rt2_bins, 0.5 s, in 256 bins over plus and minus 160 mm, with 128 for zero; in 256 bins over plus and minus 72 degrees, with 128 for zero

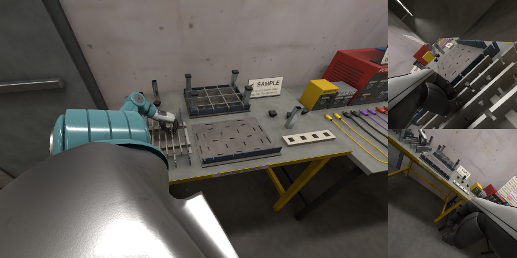R 462 -317 225, 0 1 -100, 50 87 1, 13, tips 15 33 124, 21 61 125, 5 60 125. L 250 614 48, 14 -4 -99, -94 31 -14, 0, tips 15 -40 124, 22 -54 125, 4 -55 125. Base. Head 62 44. Camera 80 72 607, 34 63 -70, 88 -48 0

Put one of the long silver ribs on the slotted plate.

0 128 128 128 128 128 128 221 128 128 128 128 128 128 128 128 128 129 126 169 128 128 129 255 128 128 128 128 128 128 128 128 128 128 128 128 128 128
